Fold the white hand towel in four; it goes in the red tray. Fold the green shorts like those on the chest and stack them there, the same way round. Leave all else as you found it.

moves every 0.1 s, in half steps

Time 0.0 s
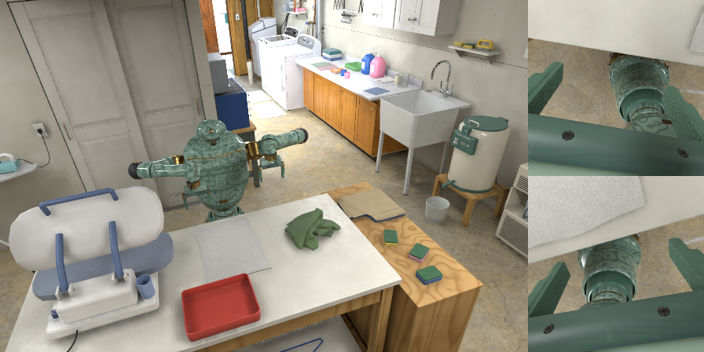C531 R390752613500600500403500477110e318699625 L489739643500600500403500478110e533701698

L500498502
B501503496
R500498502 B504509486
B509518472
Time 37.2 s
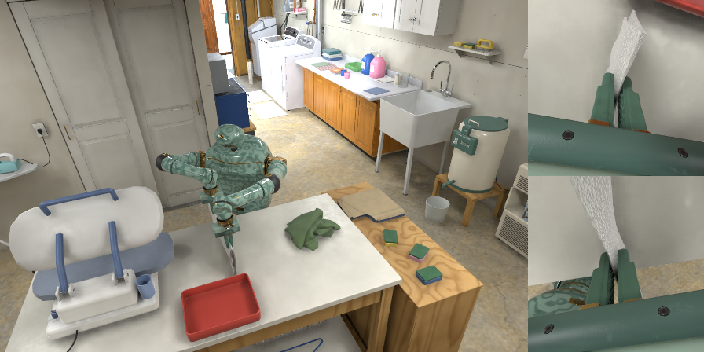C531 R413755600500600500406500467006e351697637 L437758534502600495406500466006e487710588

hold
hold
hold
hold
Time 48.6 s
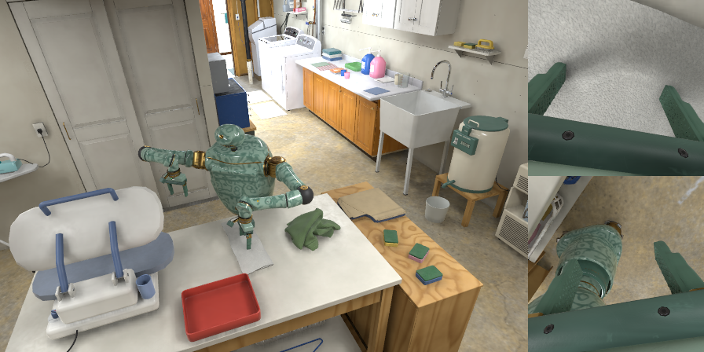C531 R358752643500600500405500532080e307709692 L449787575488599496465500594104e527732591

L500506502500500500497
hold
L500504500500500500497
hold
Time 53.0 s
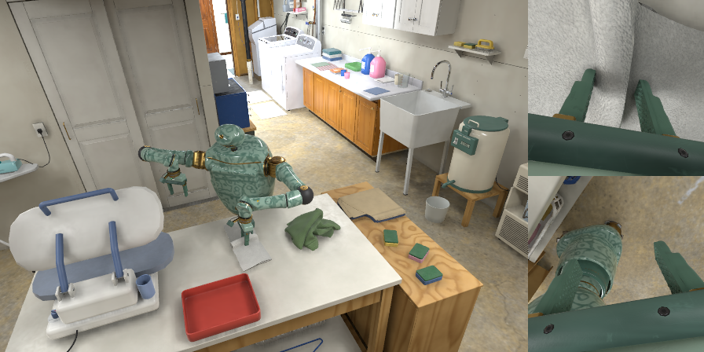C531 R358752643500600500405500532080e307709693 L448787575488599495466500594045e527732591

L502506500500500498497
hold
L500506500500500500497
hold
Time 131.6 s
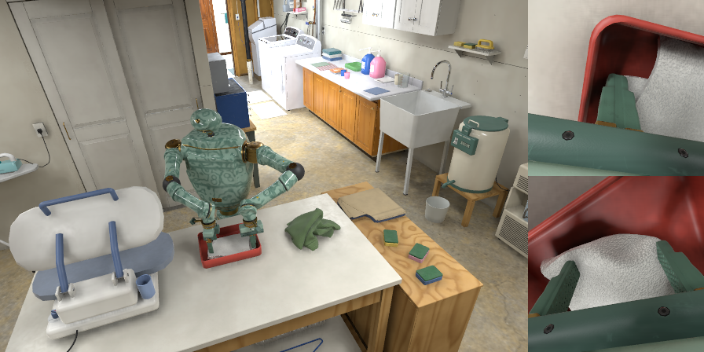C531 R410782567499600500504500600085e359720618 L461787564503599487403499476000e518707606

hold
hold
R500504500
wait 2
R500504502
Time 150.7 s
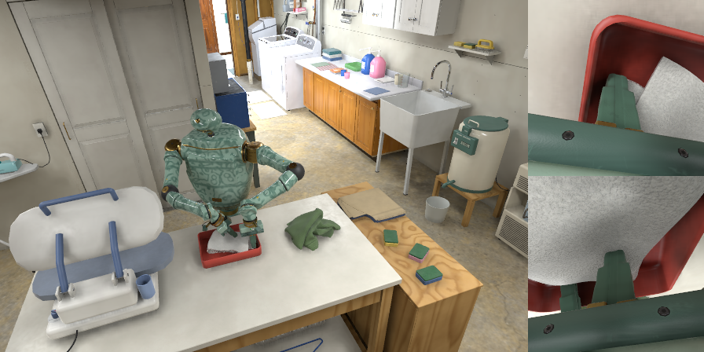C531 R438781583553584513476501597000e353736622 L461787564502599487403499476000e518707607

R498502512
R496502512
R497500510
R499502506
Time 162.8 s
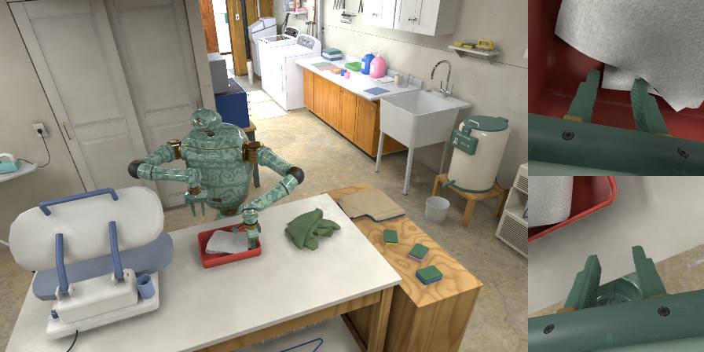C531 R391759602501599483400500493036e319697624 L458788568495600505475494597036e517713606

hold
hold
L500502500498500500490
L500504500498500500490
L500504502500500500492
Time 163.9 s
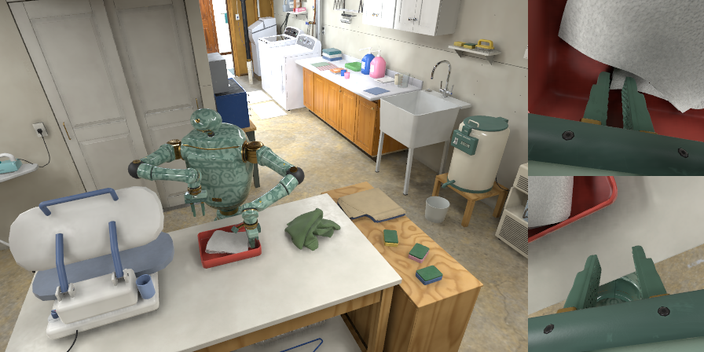C531 R391759602501599483400500493036e319697624 L458787567495600504476495597015e518713607

L500508502500500498493
L500506502500500498493
L500506502500500500494
L500506502500500500494
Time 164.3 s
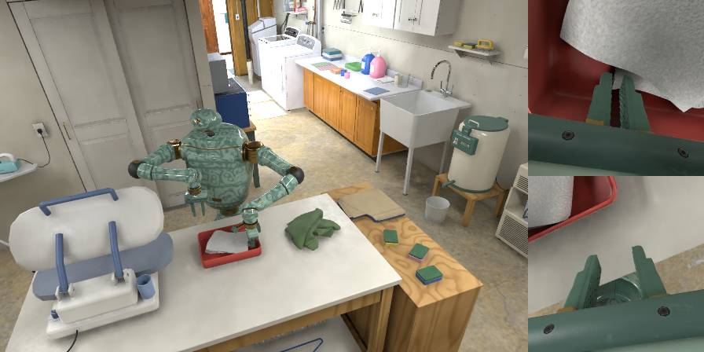C531 R391759602501599483400500493036e319697624 L458787567495600504476495597011e517713606

L500508502498500500495
L500508502498500498495
L499508504500500498495
L500510502
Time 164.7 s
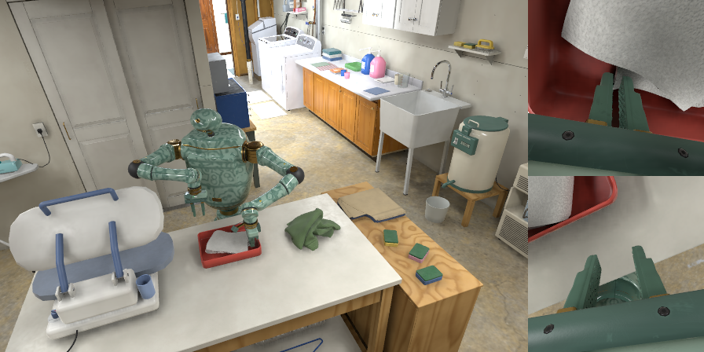C531 R391759602501599483400500493036e319697624 L458787567495600504476495597009e517713607

L500510502
hold
hold
L500506502
L500502502
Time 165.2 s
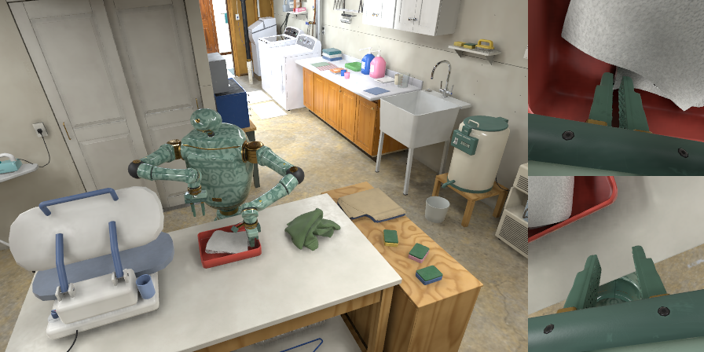C531 R391759602501599483400500493036e319697624 L458786567495600504476495597008e517713606

L498498502
L496492501
L496488501
L496486501
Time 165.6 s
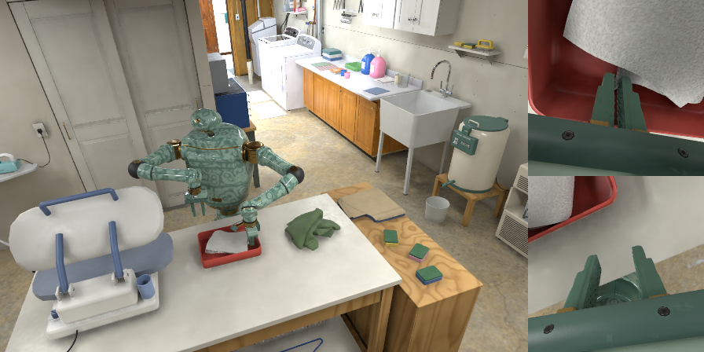C531 R391759602501599483400500493036e319697624 L458785567496600504476495597006e517712606

L498486500
L498486500500500500490
L496484499
L496484499
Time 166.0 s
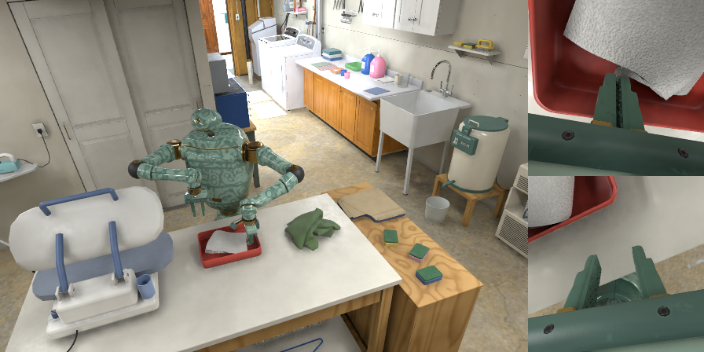C531 R391759602501599483400500493036e319697624 L457781567496600504476495597003e517710606

L498486500
L498490500
hold
hold
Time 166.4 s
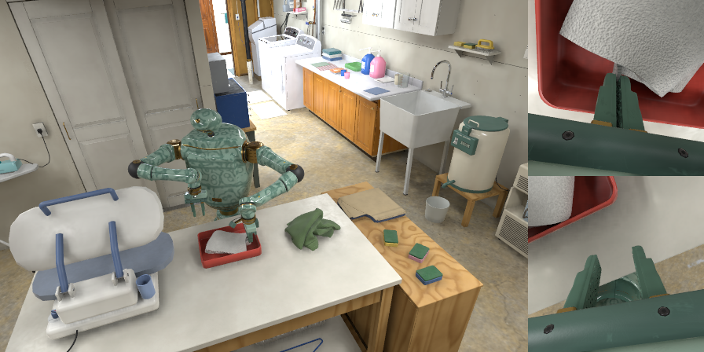C531 R391759602501599483400500493036e319697624 L457779567496600504476495597003e517709606

L500498502
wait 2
L496490499
L490480501498500502500
L484466500496502501500
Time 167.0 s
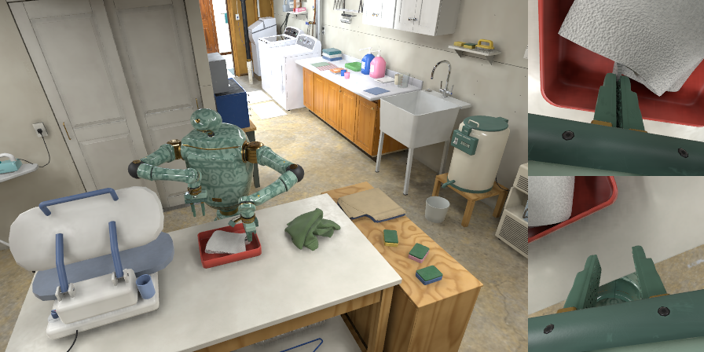C531 R391759602501599483400500493036e319697624 L456777567495600504475495597003e517709606

L480458501496502501500
L478454501495500503500
L480456501495500503500
L480454501495500503500
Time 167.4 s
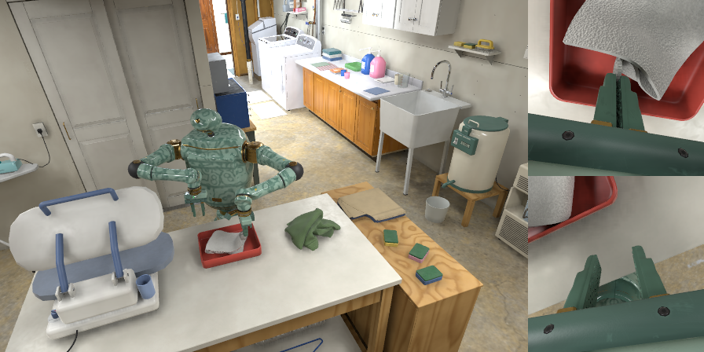C531 R391759602501599483400500493036e319697624 L451768567493600500476499597003e516705605

L479452503495500503500
L481452503495500503500
L481454503495500505500
L481452503497498508500
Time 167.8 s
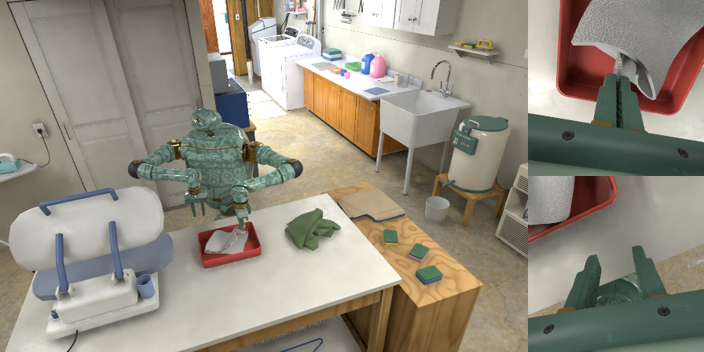C531 R391759602501599483400500493036e319697624 L447758567490599496476501597003e516701605

L481450503497498508500
L481452503497498508500
L479452503497496510500
L481452505498496512500
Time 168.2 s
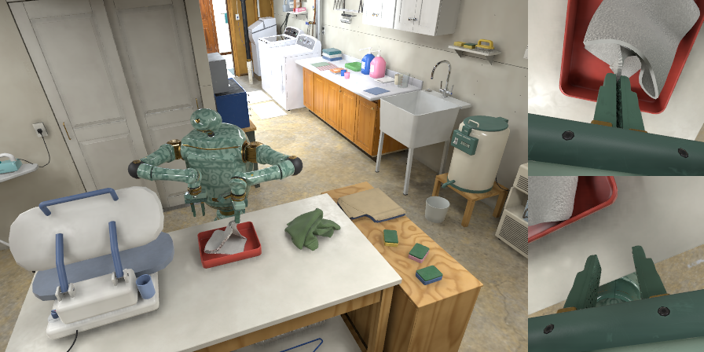C531 R391759602501599483400500493036e319697624 L443748568484599494473502596003e516697606

L483452506498496514500
L483452506498496514500
L483450506498494514500
L487450506498494514500
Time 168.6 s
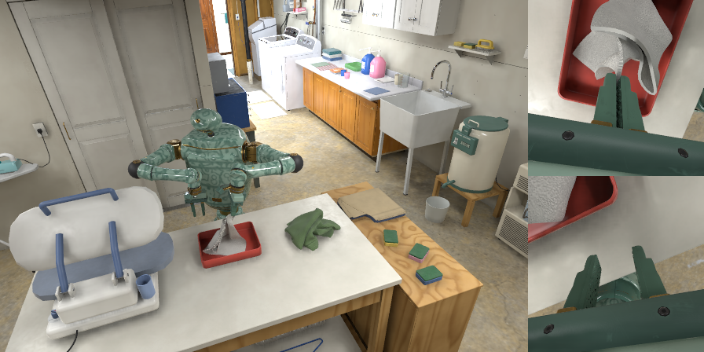C531 R391759602501599483400500493036e319697624 L439737569475596492470500595003e517694607

L489448507496496514500
L493450507496496514500
L493448507494496513500
L495448507494496513500
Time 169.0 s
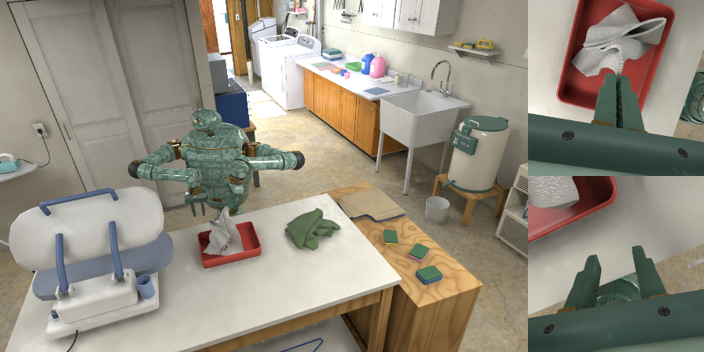C531 R391759602501599483400500493036e319697624 L438727570466593488467500595003e519692609

L495448505494494515500
L495448505494494515500
L495452505494494515500
L497468504
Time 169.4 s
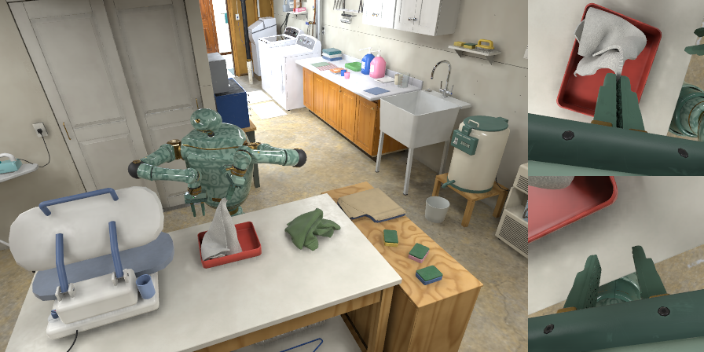C531 R391759602502599483400500493036e319697624 L437716571456588482464501593003e522691612

Le503490507
hold
hold
L500500502
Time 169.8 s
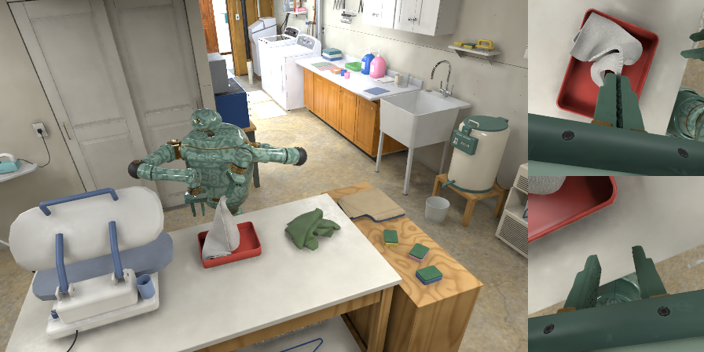C531 R391759602501599483400500493036e319697624 L436714571455588482463501593003e522689613

hold
hold
L498478502497496510500
L495456503493492517500
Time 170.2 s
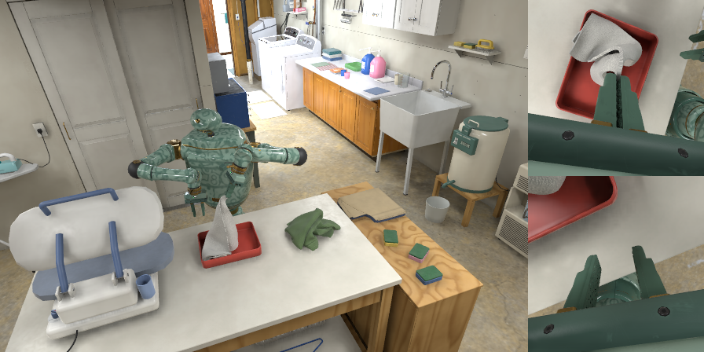C531 R391759602502599483400500493036e319697624 L436713571453586481462500593003e523689613

L495446505491492519500
L495446505492492517500
L495446505493492517500
L495446503493494517500
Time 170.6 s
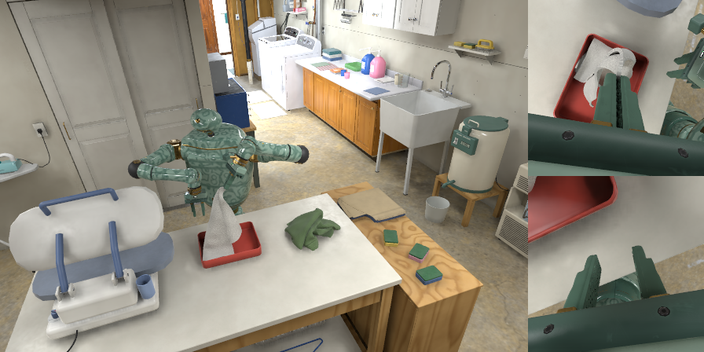C531 R391759602502599483400500493036e319697624 L435702572444578473457500590003e525689616

L497446504492494517500
L497446504492492517500
L497446506492492515500
L497446504492494515500
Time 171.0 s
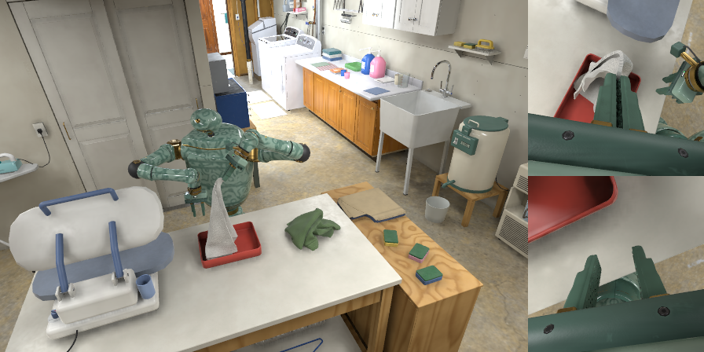C531 R391759602501599483400500493036e319697624 L435690573437570466452500588003e526688618

L498446502492494515500
L500446502494494513500
L499446504494496513500
L499446504492496513500
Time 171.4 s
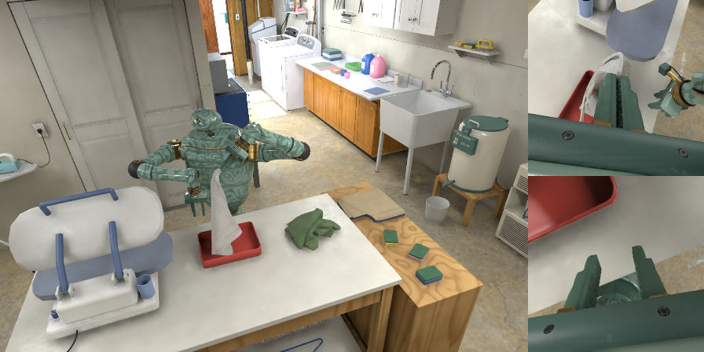C531 R391759602501599483400500493036e319697624 L434679573432561461449499586003e527686619

L501446504492496513500
L501446504492496513500
L501446504492496513500
L501446504492496513500e501486508
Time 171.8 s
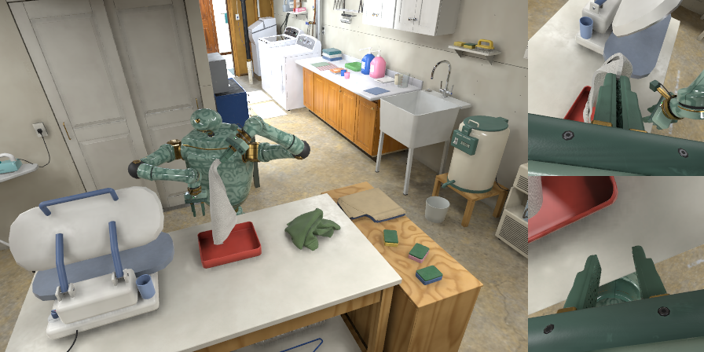C531 R391759602501599483400500493036e319697624 L435669573428554456447499585003e526684620

L503446505492496511500
L503446505492496511500
L503446505492498511500
L506448503492498513500
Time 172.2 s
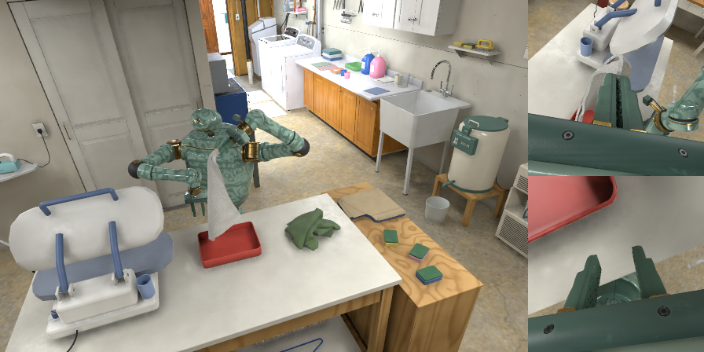C531 R391759602501599483400500493036e319697624 L435656574425544451445499584003e526681621

L506446503490496513500
L506448503490496511500
L503456505493498507500
L501468504495498505500
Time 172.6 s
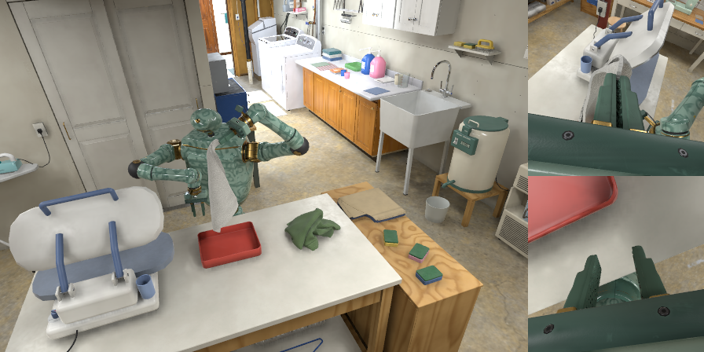C531 R391759602501599483400500493036e319697624 L437646574422536448444500583003e525679621

L502484502
hold
L500498500500500502500
hold
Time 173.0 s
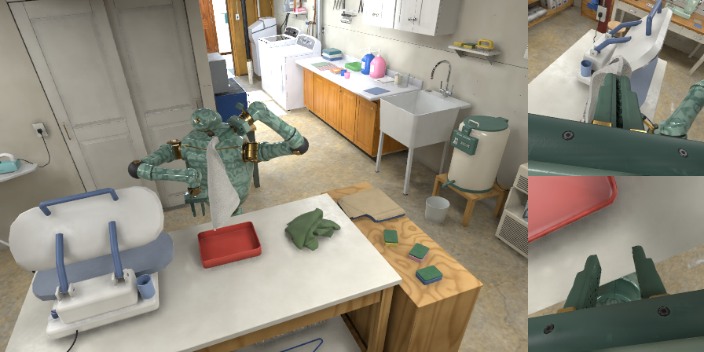C531 R391759602501599483400500493036e319697624 L437644574422534447444500583003e525679621

hold
hold
hold
hold
